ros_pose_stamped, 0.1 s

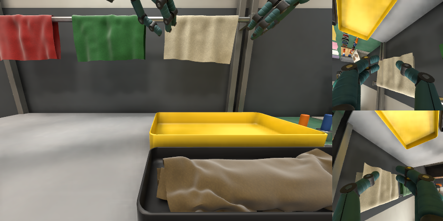R 544 -241 276, 46 60 -65, -80 60 -1, 36, tips 0 -27 145, 12 26 146, -12 26 146. L 545 9 286, 46 -61 -65, 81 59 2, 36, tips 0 27 146, 12 -26 147, -12 -26 147. Base. Head 0 13. Camera 193 0 136, 98 0 -22, 0 -100 0
right_pose: {position: {x: 0.5441, y: -0.2405, z: 0.2756}, orientation: {x: -0.409, y: 0.811, z: 0.181, w: 0.377}}
right_gripper: {position: 0.0362}
right_thumb: {thumb_x: 0.0000, thumb_y: -0.0273, thumb_z: 0.1454}
right_index: {index_x: 0.0115, index_y: 0.0259, index_z: 0.1465}
right_middle: {middle_x: -0.0115, middle_y: 0.0262, middle_z: 0.1465}
left_pose: {position: {x: 0.5450, y: 0.0092, z: 0.2861}, orientation: {x: 0.415, y: 0.807, z: -0.181, w: 0.379}}
left_gripper: {position: 0.0359}
left_thumb: {thumb_x: 0.0000, thumb_y: 0.0270, thumb_z: 0.1457}
left_index: {index_x: 0.0115, index_y: -0.0259, index_z: 0.1467}
left_middle: {middle_x: -0.0115, middle_y: -0.0261, middle_z: 0.1468}
base: {forward: 0.0000, left: 0.0000, turn_left: 0.000}
head: {pan: 0.001, tilt: 0.219}

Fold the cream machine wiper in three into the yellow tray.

right_pose: {position: {x: 0.5792, y: -0.2402, z: 0.2925}, orientation: {x: -0.367, y: 0.801, z: 0.191, w: 0.433}}
right_thumb: {thumb_x: 0.0000, thumb_y: -0.0274, thumb_z: 0.1453}
right_index: {index_x: 0.0115, index_y: 0.0255, index_z: 0.1464}
right_middle: {middle_x: -0.0115, middle_y: 0.0262, middle_z: 0.1464}
left_pose: {position: {x: 0.5796, y: 0.0080, z: 0.3047}, orientation: {x: 0.372, y: 0.799, z: -0.190, w: 0.432}}
left_gripper: {position: 0.0361}
left_index: {index_x: 0.0115, index_y: -0.0259, index_z: 0.1466}
left_middle: {middle_x: -0.0115, middle_y: -0.0255, middle_z: 0.1467}
head: {pan: 0.001, tilt: 0.221}
